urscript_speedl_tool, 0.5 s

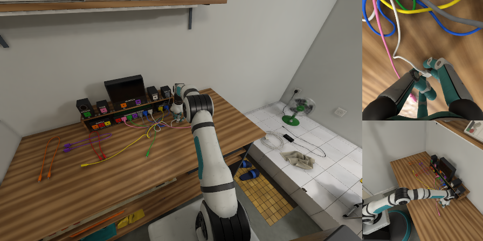R -31 710 775, -8 100 -4, 90 9 43, 40, tips 0 28 100, 15 -5 146, 17 23 147, -17 23 147, -16 -5 147. Base. Camera 735, 0 68 73, 100 0 0

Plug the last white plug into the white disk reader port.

speedl(in_tool([0.000, 0.000, 0.000, 0.00, 0.00, 0.00]), a=5)
rq_move(229)
set_thumb([0.000, 0.000, 0.000])
set_index([0.000, 0.000, 0.000])
set_middle([-0.019, -0.022, -0.001])
set_ring([0.019, -0.024, -0.001])
set_little([0.000, 0.000, 0.000])
set_base([0.000, 0.000, 0.000])
